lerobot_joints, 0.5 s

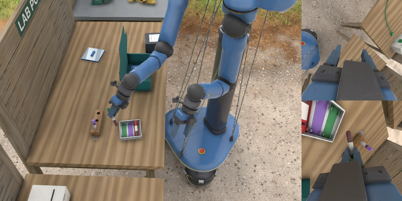R joints -32 26 77 -19 -79 -79, 625 48 108, 51 -4 -86, 80 37 46, 15. L joints 22 -10 136 0 -101 69, 404 346 164, 40 16 -90, 91 -1 40, 66. Torso joints 668. Base. Camera 874 1061 1346, -28 -60 -75, -90 44 -2
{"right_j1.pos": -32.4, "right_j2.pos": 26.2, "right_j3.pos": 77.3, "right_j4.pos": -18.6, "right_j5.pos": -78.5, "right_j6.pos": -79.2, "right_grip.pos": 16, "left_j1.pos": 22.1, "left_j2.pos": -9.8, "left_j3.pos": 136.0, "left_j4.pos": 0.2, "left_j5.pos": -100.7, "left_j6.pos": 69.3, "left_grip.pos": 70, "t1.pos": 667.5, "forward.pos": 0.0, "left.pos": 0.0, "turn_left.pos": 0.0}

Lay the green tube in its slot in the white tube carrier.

{"right_j1.pos": -29.6, "right_j2.pos": 33.2, "right_j3.pos": 65.0, "right_j4.pos": 1.8, "right_j5.pos": -87.7, "right_j6.pos": -49.0, "right_grip.pos": 10, "left_j1.pos": 22.1, "left_j2.pos": -9.8, "left_j3.pos": 136.0, "left_j4.pos": 0.2, "left_j5.pos": -100.7, "left_j6.pos": 69.3, "left_grip.pos": 70, "t1.pos": 667.5, "forward.pos": 0.1, "left.pos": -0.1, "turn_left.pos": 0.0}
